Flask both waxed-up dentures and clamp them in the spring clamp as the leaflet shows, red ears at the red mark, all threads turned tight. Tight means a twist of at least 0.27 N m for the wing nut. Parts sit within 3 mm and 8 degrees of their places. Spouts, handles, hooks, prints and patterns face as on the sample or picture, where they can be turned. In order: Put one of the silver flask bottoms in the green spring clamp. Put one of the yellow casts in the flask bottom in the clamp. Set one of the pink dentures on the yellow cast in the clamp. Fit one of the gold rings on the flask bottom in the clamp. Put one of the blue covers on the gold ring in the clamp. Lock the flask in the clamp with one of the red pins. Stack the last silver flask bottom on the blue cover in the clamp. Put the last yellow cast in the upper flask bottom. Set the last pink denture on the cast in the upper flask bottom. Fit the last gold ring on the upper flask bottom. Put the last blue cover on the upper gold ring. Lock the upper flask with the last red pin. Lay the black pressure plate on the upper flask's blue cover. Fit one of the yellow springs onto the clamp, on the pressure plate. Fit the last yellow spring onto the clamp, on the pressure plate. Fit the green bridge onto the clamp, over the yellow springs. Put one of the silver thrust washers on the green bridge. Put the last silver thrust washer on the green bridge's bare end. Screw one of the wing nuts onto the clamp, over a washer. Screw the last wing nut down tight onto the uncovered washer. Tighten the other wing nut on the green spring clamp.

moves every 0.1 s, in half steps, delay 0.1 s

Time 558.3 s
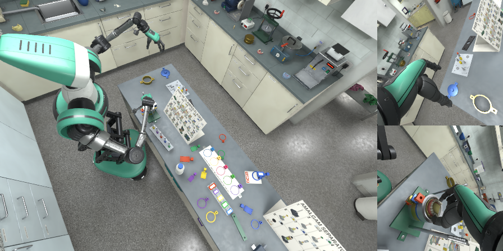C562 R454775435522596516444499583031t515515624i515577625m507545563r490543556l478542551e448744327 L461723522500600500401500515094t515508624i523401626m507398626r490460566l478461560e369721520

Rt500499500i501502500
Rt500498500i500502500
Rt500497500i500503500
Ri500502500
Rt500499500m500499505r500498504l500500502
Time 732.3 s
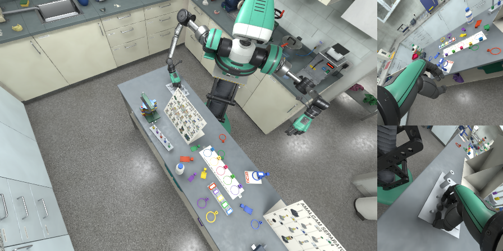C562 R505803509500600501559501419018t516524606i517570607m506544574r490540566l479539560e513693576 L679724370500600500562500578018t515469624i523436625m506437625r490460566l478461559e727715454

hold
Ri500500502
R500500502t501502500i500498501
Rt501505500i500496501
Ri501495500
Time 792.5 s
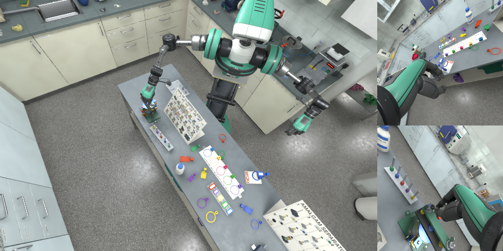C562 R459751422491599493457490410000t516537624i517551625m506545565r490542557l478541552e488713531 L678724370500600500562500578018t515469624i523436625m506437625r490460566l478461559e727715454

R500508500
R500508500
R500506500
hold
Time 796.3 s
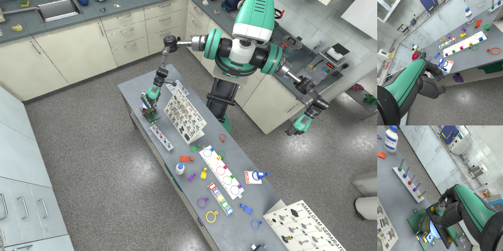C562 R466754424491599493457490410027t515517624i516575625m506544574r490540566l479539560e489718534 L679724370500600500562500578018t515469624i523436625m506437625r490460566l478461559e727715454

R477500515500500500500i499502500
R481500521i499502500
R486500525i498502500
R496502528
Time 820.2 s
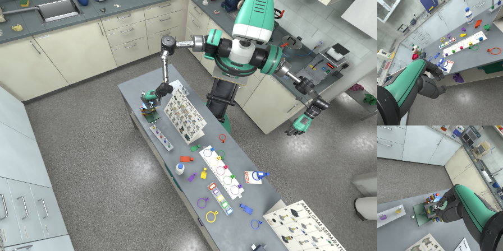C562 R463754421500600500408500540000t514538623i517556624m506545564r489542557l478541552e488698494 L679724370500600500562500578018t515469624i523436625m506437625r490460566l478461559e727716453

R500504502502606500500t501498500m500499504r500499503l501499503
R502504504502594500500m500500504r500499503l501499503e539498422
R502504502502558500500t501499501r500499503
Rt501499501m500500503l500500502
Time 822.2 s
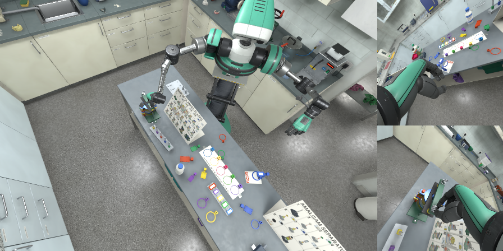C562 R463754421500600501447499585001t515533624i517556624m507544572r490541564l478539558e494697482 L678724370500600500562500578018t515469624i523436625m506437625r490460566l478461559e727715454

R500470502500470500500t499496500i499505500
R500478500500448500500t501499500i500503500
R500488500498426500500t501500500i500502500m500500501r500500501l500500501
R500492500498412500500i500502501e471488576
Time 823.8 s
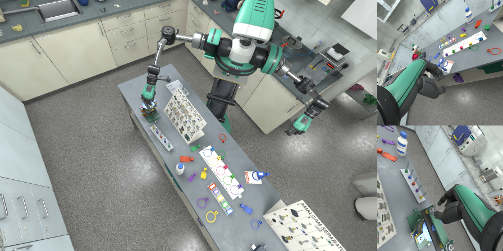C562 R464748421500600501485501401007t515531624i515562625m507544574r490541566l479539560e485698527 L679724370500600500562500578018t515469624i523436625m506437625r490460566l478461559e727715454

R498498498498406500500
R498498498500408500500e497492430
R500498498500414500500
R500496498500424502500
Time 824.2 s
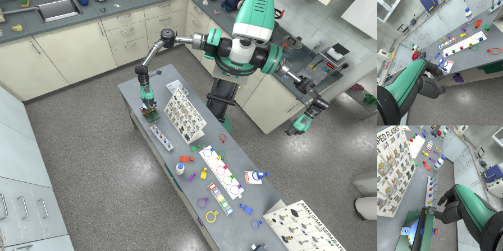C562 R464748421501600501542500409007t515531624i515562625m507544574r490541566l479539560e485697518 L678724370500600500562500578018t515469624i523436625m506437625r490460566l478461559e727715454

R502502500500438500500
R502502500500450500500
R500504500500464500500
R500506500500478502500e506496472
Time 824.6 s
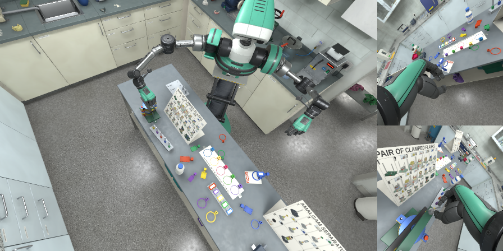C562 R464747421501600501578500438007t515531624i515562625m507544574r490541566l479539560e486697503 L678724369500600500562500578018t515469624i523436625m506437625r490460566l478461559e727715454

R500506502500490500500
hold
hold
hold
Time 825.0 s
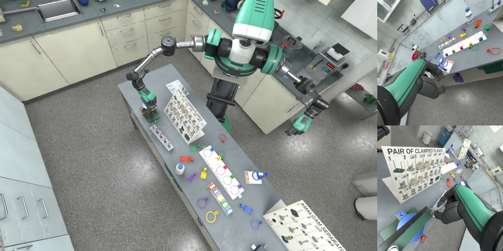C562 R464748421501600500584499447007t515531624i515562625m507544574r490541566l479539560e487696499 L678724369500600500562500578018t515469624i523436625m506437625r490460566l478461559e727715454

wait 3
R498504500500502502500
R498510500500504502500
R498512502
R500512502500502500500
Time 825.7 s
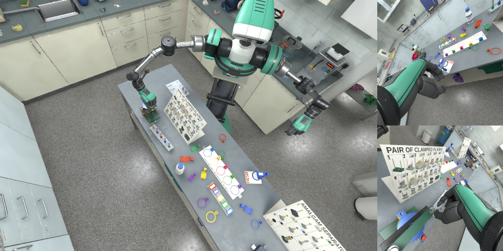C562 R464750421500600501584500445007t515531624i515562625m507544574r490541566l479539560e487697500 L679724370500600500562500578018t515469624i523436625m506437625r490460566l478461559e727715454

R500510500500502500500
R500512500
R500512500500502500500
R500512500500504500500
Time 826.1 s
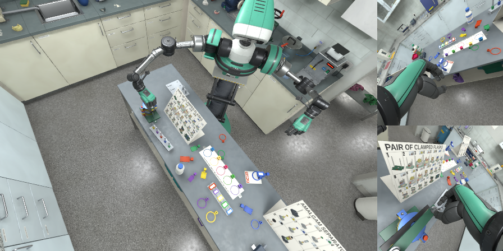C562 R464752421500600501583500444007t515531624i515562625m507544574r490541566l479539560e487697500 L678724370500600500562500578018t515469624i523436625m506437625r490460566l478461559e727715454

R500510500
R500510502500504500500
R500508502
hold
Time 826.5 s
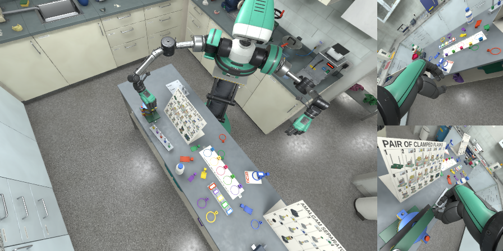C562 R464754421500600501581500442007t515531624i515562625m507544574r490541566l479539560e486698501 L678724370500600500562500578018t515469624i523436625m506437625r490460566l478461559e727715454

hold
R500500500500508500500t501501500i500501500
R500500500500542500500t500503500i500499500
R500500500500578500500t501512497i501490497m500500499r500500498l500500498
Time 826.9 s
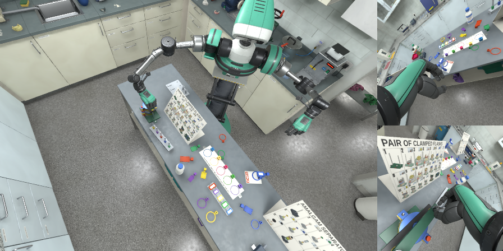C562 R464755421500600501578501438007t515531624i515563625m507544574r490541566l479539560e486698505 L679724369500600500562500578018t515469624i523436625m506437625r490460566l478461559e727715454

R500498502500598500500t500501500i500499500m500500501r500499500l500499500
R502496502500600500500t501508498i501493498m500500499r500500499l500500499
R502498502498598500500m500500497r500500497l500500498
R502500500498592500500t503509497i501491497l501500497
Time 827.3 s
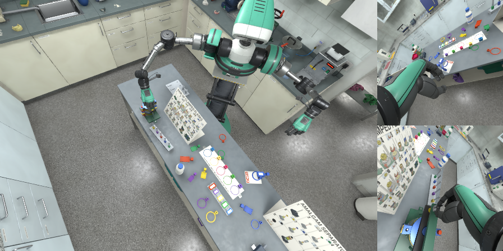C562 R464755421500600502531502405003t513535624i516561625m507544574r490540565l479539559e485698519 L679724370500600500562500578018t515469624i523436625m506437625r490460566l478461559e727715454

R502500500498590500500t504509497i502490497m500500497r500500497l501501497
R502500500500590500500m500500497r500500497
R502500502502592500500t503505499i500495499m500500497l500501498
R502502500502596500500i500496499m500500497r500501498
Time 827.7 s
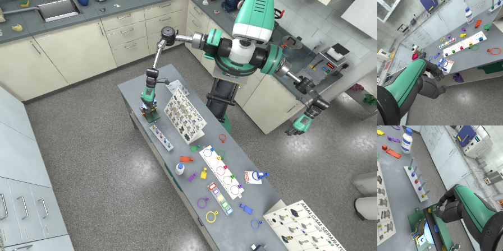C562 R463755421501600501467501406000t514537623i517558624m507544569r490540561l479540555e485699527 L678724370500600500562500578018t515469624i523436625m506437625r490460566l478461559e727715454

R502504500502602500500t502506498i501494498l500501498e493492455
R500504500502604500500t502507498i501493498m500500497r500501498
R500504502502604500500t502505499i501495499r500501498l500501498
R500504502504604500500t502503499i500497499e504490410
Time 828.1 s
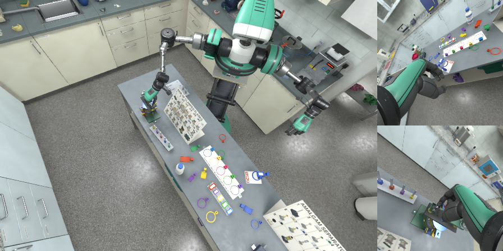C562 R464754421501600500410501457000t514539623i516557624m507544566r490541559l478541553e485697516 L679724370500600500562500578018t515469624i523436625m506437625r490460566l478461559e727715454

R500504502504604500500t502501500i500499500
R500504502504606500500t501499500i499500500m500500501r500500501l501499501e516490401
R500504502504604500500i499501500m500500503r500500502l501499502
R500504502504604500500t501499501i499502501r500499503l501499503
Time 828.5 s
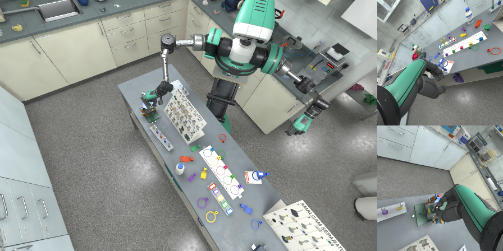C562 R464754421500600500404500529000t514538623i517557624m507544565r490542558l479541553e488696497 L679724369500600500562500578018t515469624i523436625m506437625r490460566l478461559e727715454

R500504504502604500500t501499501i499503501m499500504r500499503
R500502504502604500500l500499502e539508416
R502504504502584498500t501499500m500500503r500500502l500499502
R502504502502546498500
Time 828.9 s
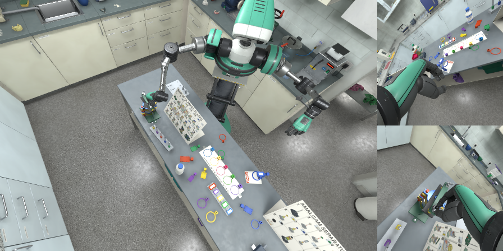C562 R463754421500600500447500585000t514536624i516557624m506544570r490541562l479540556e495697481 L679724369500600500562500578018t515469624i523436625m506437625r490460566l478461559e727714454

Rt501501500r500500502
Rt502501500m500500501l500500501
R502502502500500500500
Rm500500501
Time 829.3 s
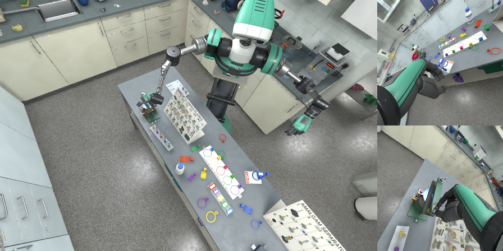C562 R463754421500600500458500591000t513535624i516557624m507544572r490541564l478539558e496698479 L678724370500600500562500578018t515469624i523436625m506437625r490460566l478461559e727715454

hold
R500500500500500500500
Rr500500501
Rl501500501
Rt502499500m500500501
R500500500
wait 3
R502502502500490500500
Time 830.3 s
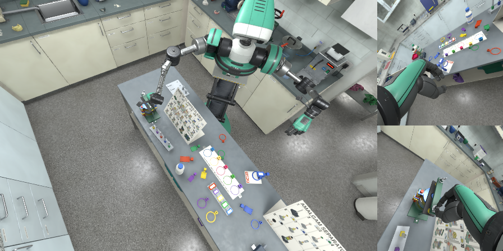C562 R463754421500600500458500591001t513535624i516557624m507544573r490541565l479539558e496698479 L678724370500600500562500578018t515469624i523436625m506437625r490460566l478461559e727715454

R504502504502480500500t502498500i499503501
R502502504502476498500t502496500i499506501m499500501r500500501l500500501
R502500502500478498500t501495500i499507501
R502484502498482500500i499506501
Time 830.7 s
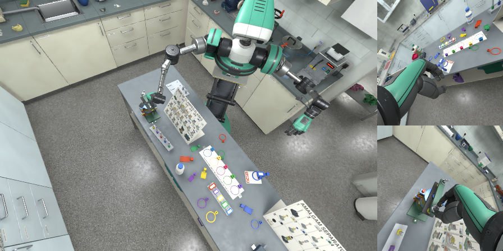C562 R463755421501600501447499585005t515532624i516561625m506544573r490541565l479539559e494697481 L678724369500600500562500578018t515469624i523436625m506437625r490460566l478461559e727715454

R500470502500484500500
R500470500500470500500t500499500
R500480500500450500500t500501500i500498499
R500488500500426502500i500499500
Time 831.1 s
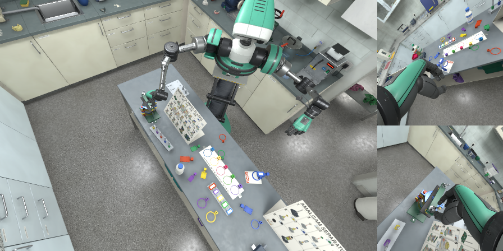C562 R464750421501600501428500569009t515529624i515564625m506544574r490541566l479539559e491695488 L679724369500600500562500578018t515469624i523436625m506437625r490460566l478461559e727715454

R500492500498412502500e473488576
R500496502498402500500
R500496502498398500500
R502498502500396500500
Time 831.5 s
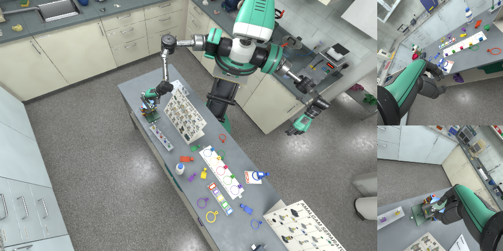C562 R464748421500600500402500518008t515530624i515563626m506544574r490541566l479539559e487694500 L679724370500600500562500578018t515469624i523436625m506437625r490460566l478461559e727714454

R502496500498396500500
R500496500498396500500
R500498500498396500500
R498498502498398500500
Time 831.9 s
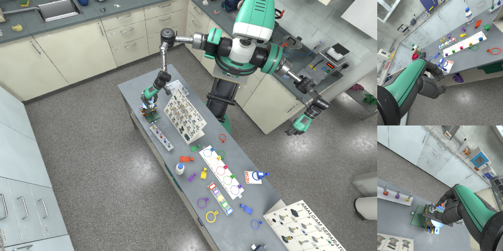C562 R464748421500600501416500446008t515530624i515563626m506544574r490541566l479539559e485696519 L678724370500600500562500578018t515469624i523436625m506437625r490460566l478461559e727714454

R498496500496398498500
R496496500496400498500
R496496500498404500500
R496498500498406500500
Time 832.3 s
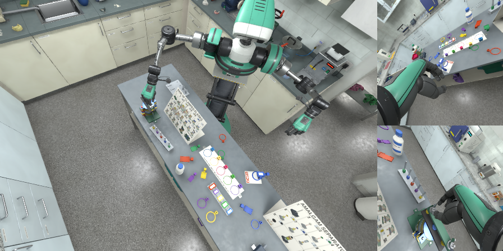C562 R464748422500600501480501402008t515530624i515563626m506544574r490541566l479539559e485697528 L678724370500600500562500578018t515469624i523436625m506437625r490460566l478461559e727714454

R498498498498406500500
R498496498498406500500
R500496498500408500500e499492426 Le502500500
R500498498500414500500
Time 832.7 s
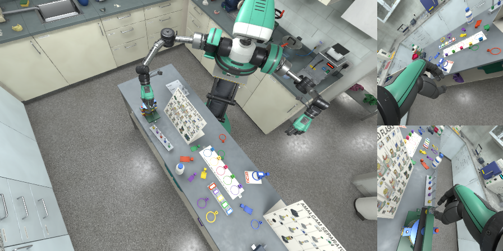C562 R464748421501600501545500411008t515530624i515563626m506544574r490541566l479539559e485696517 L678724370500600500562500578018t515469624i523436625m506437625r490460566l478461559e727714454

R500496498500424500500
R502500500500438500500
R502504500500450500500
R500504500500464502500
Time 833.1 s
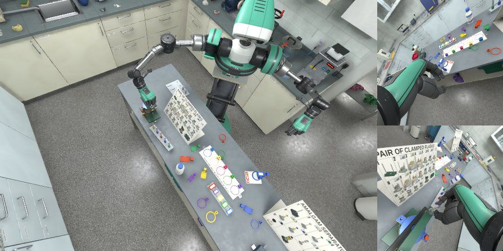C562 R464747421501600501580499440008t515530624i515563626m506544574r490541566l479539559e486696502 L678724369500600500562500578018t515469624i523436625m506437625r490460566l478461559e727714454

R500506500500478502500
R500506500500490500500
hold
hold
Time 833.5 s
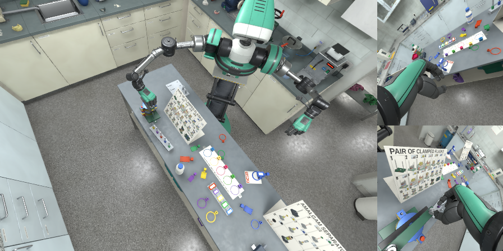C562 R464749421501600500586499449008t515530624i515563626m506544574r490541566l479539559e487697498 L678724370500600500562500578018t515469624i523436625m506437625r490460566l478461559e727714454

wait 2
R498504502500502502500
R496508504500504500500
R498512504502504500500
R498510502
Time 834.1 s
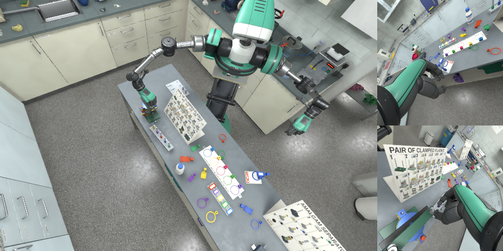C562 R464750421501600501585500448008t515530624i515563626m506544574r490541566l479539559e487697499 L679724370500600500562500578018t515469624i523436625m506437625r490460566l478461559e727714454

R500510500500502500500
R500512500
R500512500500502500500
R500512500500502500500
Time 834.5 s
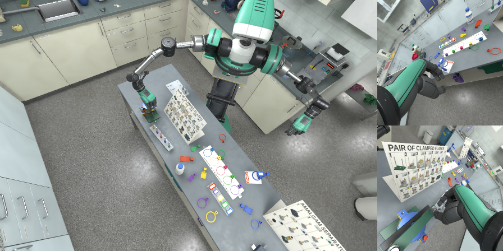C562 R464752421501600501585500447008t515530624i515563626m506544574r490541566l479539559e487698499 L678724370500600500562500578018t515469624i523436625m506437625r490460566l478461559e727714454

R500510500500504500500
R500510500500504500500
R500508500
R500504500500502500500
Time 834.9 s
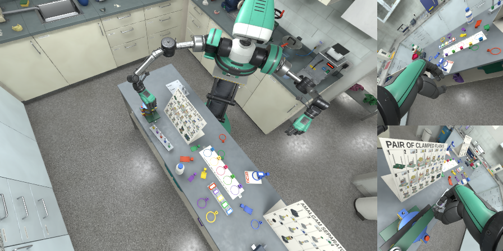C562 R463754421501600501583500445008t515530624i515563626m506544574r490541566l479539559e487698499 L678724370500600500562500578018t515469624i523436625m506437625r490460566l478461559e727714454

hold
hold
R500500502500540500500t500502501i500497500
R500500502500582500500t500503500i500495499e483492601
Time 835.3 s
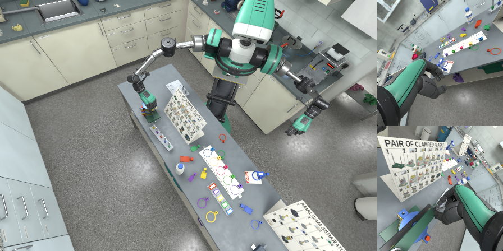C562 R463755421501600501582500442008t515530624i515563626m506544574r490541566l479539559e486699503 L679724370500600500562500578018t515469624i523436625m506437625r490460566l478461559e727714454

R500498504500602500500t501512497i502486496m500499498r500500498l500500498
R502498504500602500500t500501500i500498500m500500501r500499500l500500501
R500500502498598500500l500500501
R500502500498594500500i500501500l500500501
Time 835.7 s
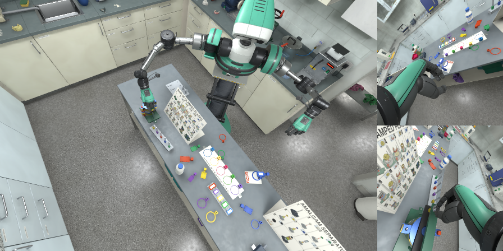C562 R464755421501600502534502406002t513534624i516560625m506543573r490540565l479539559e485698519 L679724370500600500562500578018t515469624i523436625m506437625r490460566l478461559e727714454

R502502502500592500500t503500500
R502500502502590500500t504500500
R500502502502592500500t505500500
R500502502502598500500i499498499
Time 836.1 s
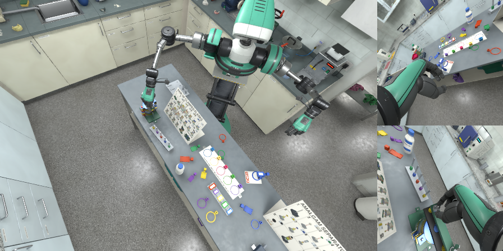C562 R464755421501600501462502408005t512533624i516562626m506544575r490540566l479539560e485698527 L679724369500600500562500578018t515469624i523436625m506437625r490460566l478461559e727714454

R500502502502604500500t505500500
R498502502502606502500i499497499e496490440
R498502502502606502500i500498499 Le498504498
R498500504502606500500t502505499i500494499m500499499l500500499e502484412
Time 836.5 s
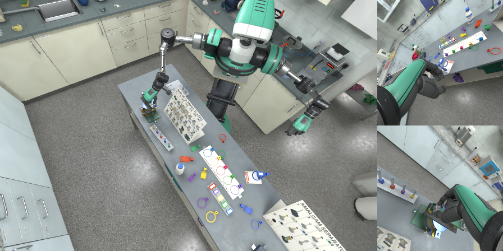C562 R464755421501600501410501456005t514533624i516562625m506544575r490540566l479539560e485697516 L679724369500600500562500578018t515469624i523436625m506437625r490460566l478461559e727714454

R500502504502606500500t502508498i501493498m500500497r500501498l500500498
R500500506504604500500r500500497l501500497
R500502506504604500500m500500497
R500500506502606500500m500500497r500501498l500501498
